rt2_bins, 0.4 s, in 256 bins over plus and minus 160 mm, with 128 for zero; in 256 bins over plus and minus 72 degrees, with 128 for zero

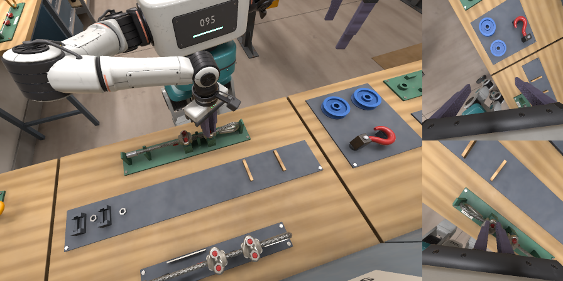R 357 -102 91, 0 -1 -100, 38 -93 1, 19. L 326 327 300, 0 0 -100, 88 -47 0, 128. Base. Camera 683 -216 646, -46 16 -87, 42 91 -5

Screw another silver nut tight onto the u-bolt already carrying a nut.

0 128 128 128 128 128 118 230 128 128 128 128 128 128 0 128 128 128
